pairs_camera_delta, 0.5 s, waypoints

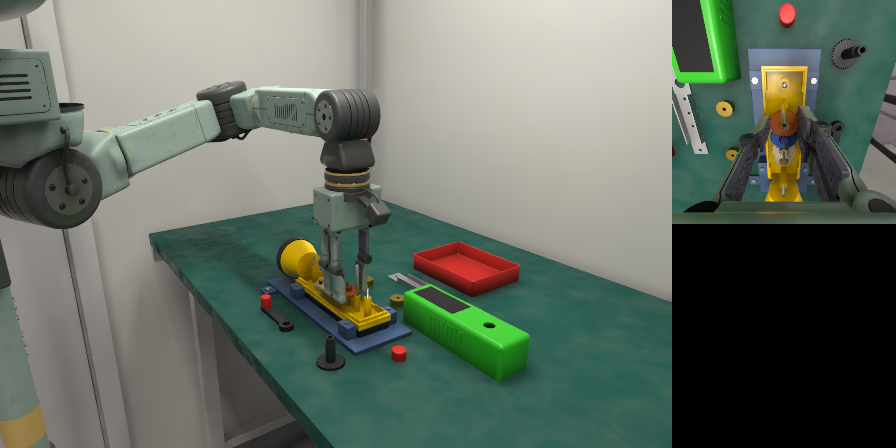R 18 88 742, 2 95 31, -84 18 -51, 34. Base. Camera 376, -2 -95 -31

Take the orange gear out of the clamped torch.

position x=-5 y=-77 z=-30 grip=-9 | base forward=+0 left=+0 turn_left=+0.0
